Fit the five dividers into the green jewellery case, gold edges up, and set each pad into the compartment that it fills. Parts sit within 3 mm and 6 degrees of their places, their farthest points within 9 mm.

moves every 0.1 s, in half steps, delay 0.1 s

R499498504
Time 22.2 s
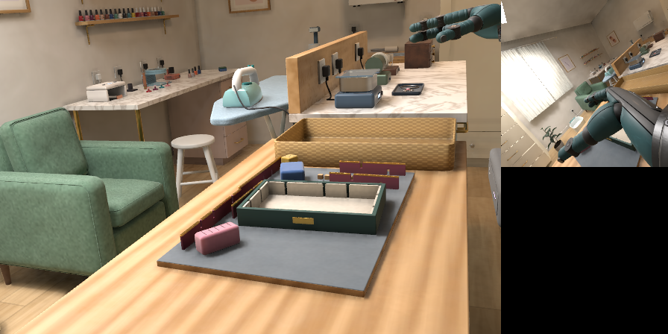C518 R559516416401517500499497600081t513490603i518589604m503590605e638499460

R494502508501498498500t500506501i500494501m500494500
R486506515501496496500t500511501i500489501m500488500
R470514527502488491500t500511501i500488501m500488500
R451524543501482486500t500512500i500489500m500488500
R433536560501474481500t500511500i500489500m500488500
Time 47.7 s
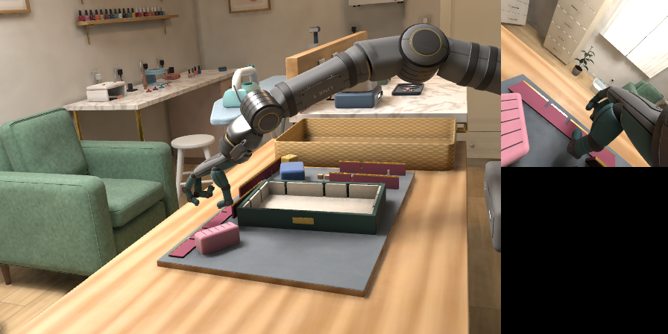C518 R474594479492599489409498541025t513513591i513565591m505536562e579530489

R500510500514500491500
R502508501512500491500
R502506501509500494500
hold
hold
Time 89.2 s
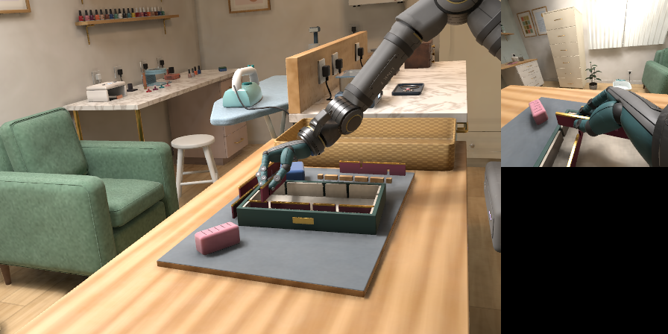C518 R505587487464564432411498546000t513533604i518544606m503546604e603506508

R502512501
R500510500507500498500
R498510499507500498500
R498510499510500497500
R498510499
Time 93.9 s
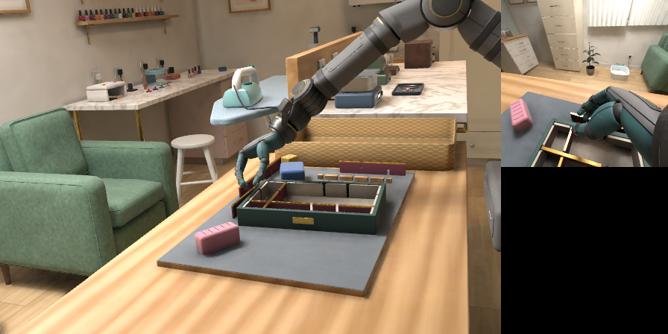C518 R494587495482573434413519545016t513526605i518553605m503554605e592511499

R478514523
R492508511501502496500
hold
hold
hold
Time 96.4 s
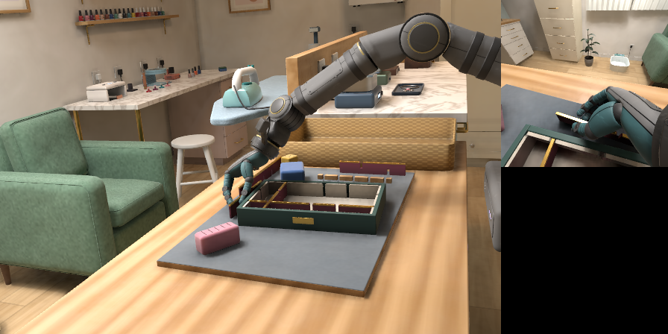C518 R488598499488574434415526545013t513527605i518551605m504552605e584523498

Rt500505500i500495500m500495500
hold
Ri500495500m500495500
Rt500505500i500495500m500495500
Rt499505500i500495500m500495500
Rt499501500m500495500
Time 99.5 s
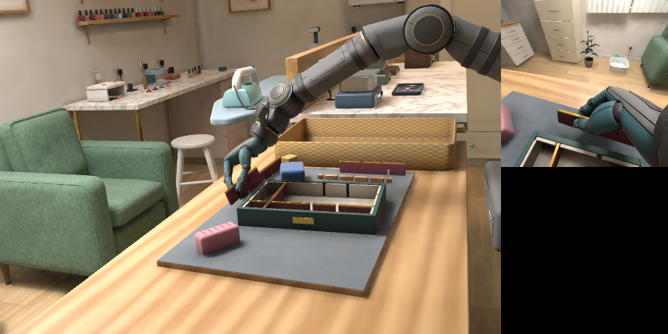C518 R488590499488574434415526545000t513533604i518545606m503546605e586519497

hold
R502494501
hold
hold
hold
R508496496500500503500
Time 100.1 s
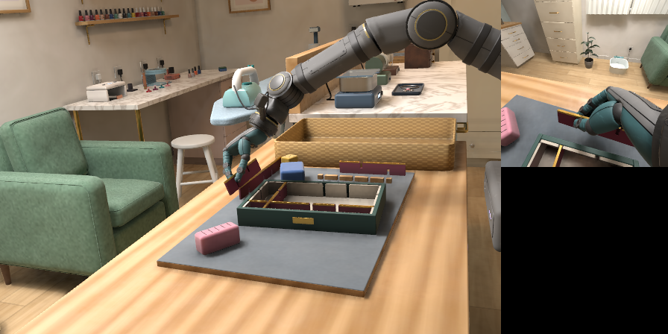C518 R488586499488574434415526545000t513533604i518545606m503546605e587517496

R520490490502498507500
R544482478503498512500
R566476464504496518500
R589476454505496524500
R602482446505496526500
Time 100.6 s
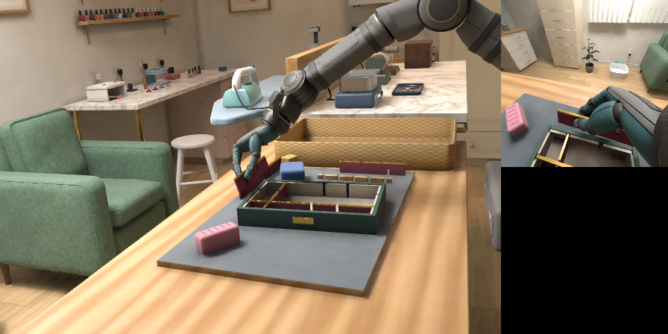C518 R495583495483574435413519545000t513533604i518545606m503546605e592510497

R605492446505494526500e599448548
R602502446507494525500e590466550
R598512448505492524500
R593518449505494524500
R578522458505494521500
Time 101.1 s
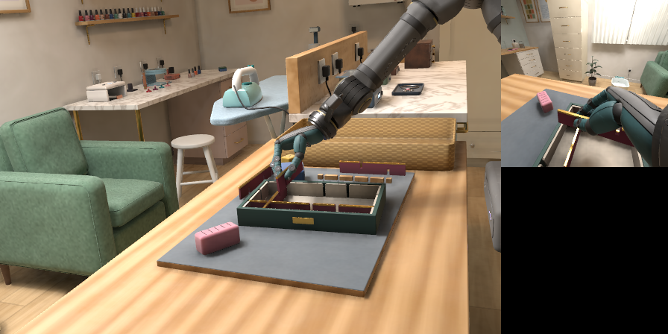C518 R515582485472572437409501542000t513533604i518545606m503546605e611499505

R559518471504498515500
R536512485503498510500
R518506493
hold
hold
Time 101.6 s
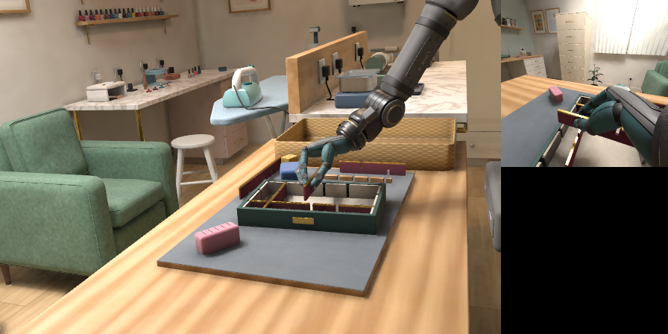C518 R525585479466571438409492540000t513533604i518545606m503546605e614495500

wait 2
R500504500
R502510501499500502500
R502514501
R502514501
R500512503500498500500
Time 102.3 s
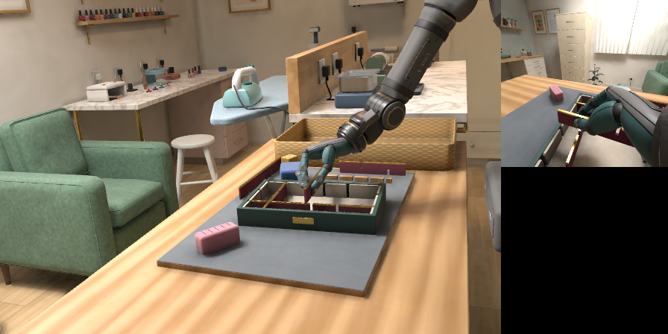C518 R525586479466570437409492540000t513533604i518545606m503546605e613496501

R500512503
R499512502504498498500
R500512500507500498500
R498510499507500498500
R500510500507500498500
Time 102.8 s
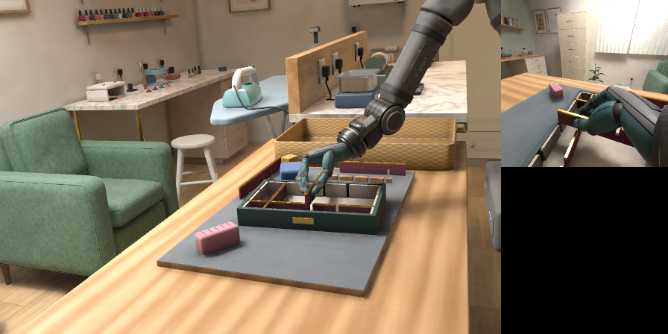C518 R525589479467571438408491539000t513533604i518545606m503546605e611497502

R500510500
R500510500504500498500
hold
hold
R500502500
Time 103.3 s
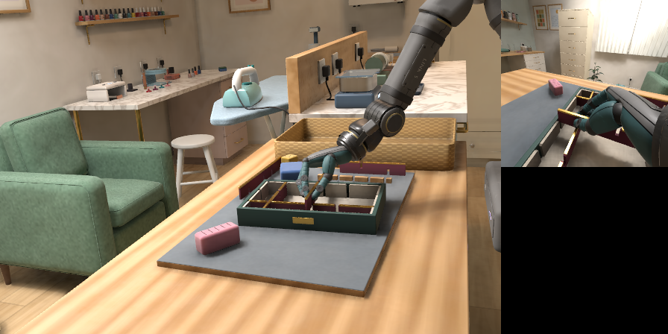C518 R525591479468574441408491539000t514533604i518545606m503546605e610497501

hold
hold
R500502500t501507498i499495499m500497499
R500504500t500503499i500498499m500499499
R500502500t500499500i500501500m500501500
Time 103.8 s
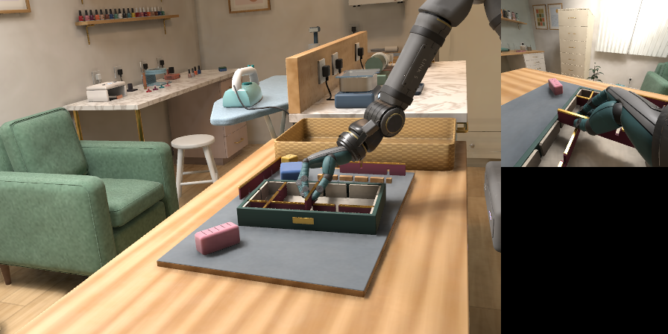C518 R525591479468574441408491539000t514533604i518546606m503546605e610497501

R500498500t500499500
R500488500t500498500i500502500m500502500
R499476502t500498500i500502500m500503500
R499464502t500494500i500507500m500506500
R500458500500500497500
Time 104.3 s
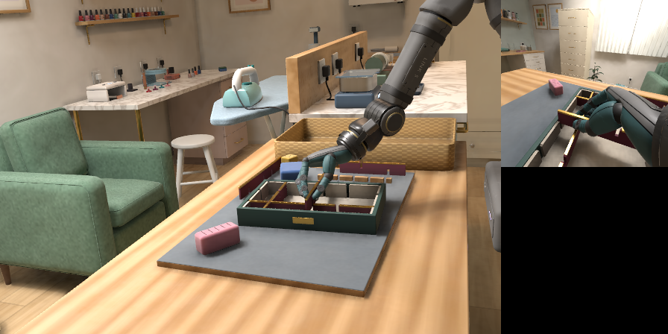C518 R525590479468574441408491539004t514531605i518548606m503548605e611497500

R506464492496500489500t499496500i500504499e530482493
R509476484491500481500e528488503
R511488486491500478500
R508496489493500482500
R504504495496500489500
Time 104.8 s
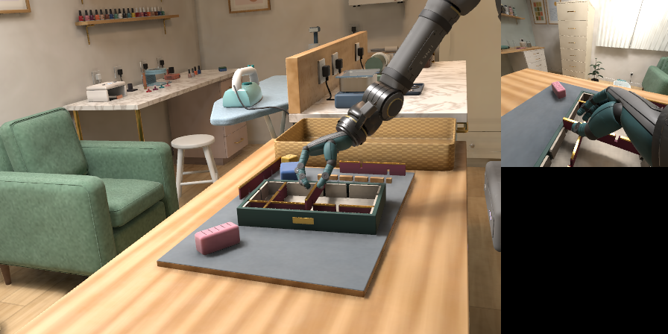C518 R526584477474574438408500539014t513526605i518553605m503553605e616494499

R501510498
R500516500
R500520500
R500524500m500501501
R499528502
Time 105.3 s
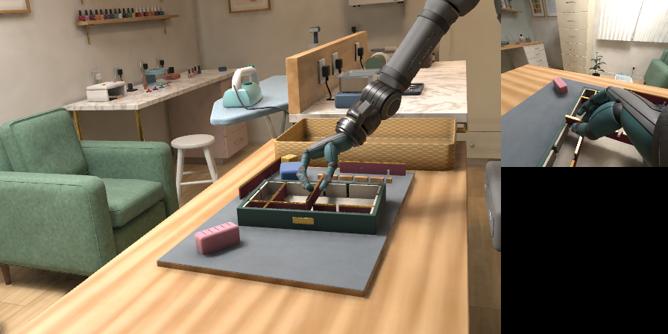C518 R527586476477574437408505539014t513526605i518553605m503551604e616494501

R499528502m500504502
R502528501
R502524501m500504502
R500518500m500504503
hold
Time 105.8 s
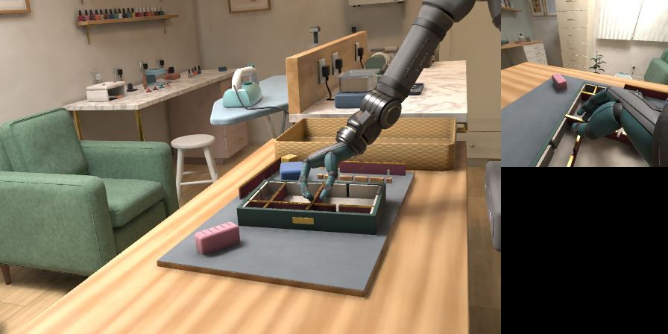C518 R527590476477574437408505539014t513526605i518553605m504552604e613496501

R500508500m499504503
hold
Rm499505503
Rm498506503
hold
R501502498
R500490500m498507503
R505478504502498497500
